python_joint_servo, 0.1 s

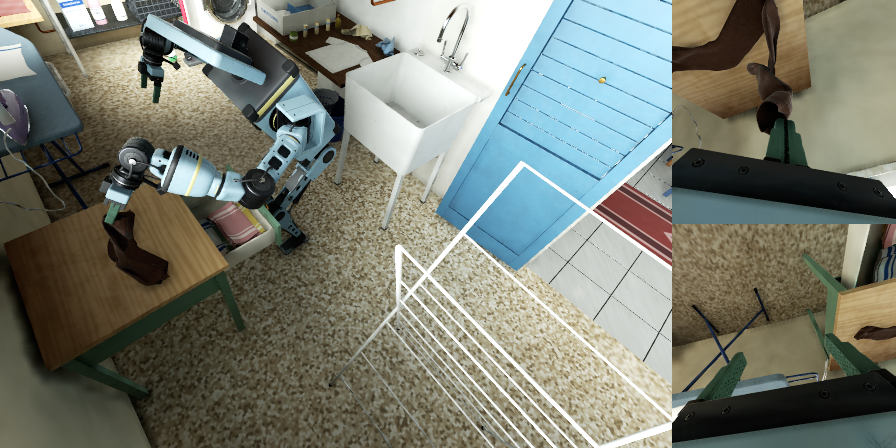R joints 117 76 -52 140 90 -100 62, 406 -316 962, 41 0 -91, 0 100 0, 110. L joints 126 38 -62 77 61 -86 -1, 724 296 1031, 63 1 -78, 42 84 35, 2. Torso joints 293. Base. Camera 645 1052 1806, -43 -40 -81, -77 62 10
right.servo_j([2.039, 1.324, -0.912, 2.446, 1.579, -1.742, 1.080])
right.gripper.move(0.110)
left.servo_j([2.197, 0.664, -1.085, 1.339, 1.070, -1.508, -0.009])
left.gripper.move(0.002)
torso.move(0.293)
base.move(0.000, 0.000, 0.000)

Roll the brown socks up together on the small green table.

right.servo_j([2.039, 1.325, -0.912, 2.446, 1.579, -1.741, 1.080])
left.servo_j([2.184, 0.644, -1.087, 1.333, 1.060, -1.504, 0.029])
left.gripper.move(0.003)
